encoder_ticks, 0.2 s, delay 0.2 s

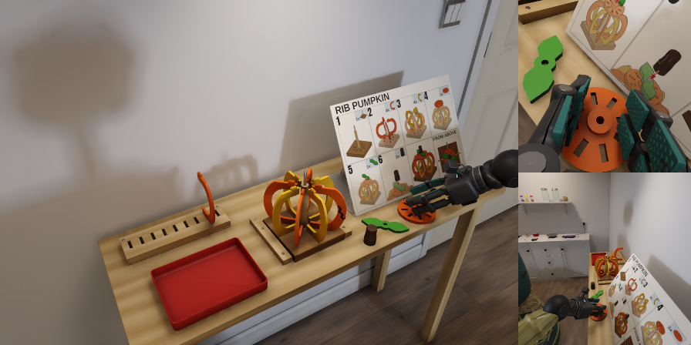R joints 118 86 62 131 74 41 23, 663 -341 43, 66 38 -64, 49 -87 -1, 43. Torso joints 440. Camera 194 457 730, 69 -44 -58, -56 -83 -3
3390,3024,2750,3534,2893,2511,2312,43,440

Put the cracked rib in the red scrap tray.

3450,2986,2790,3547,2972,2570,2312,36,440
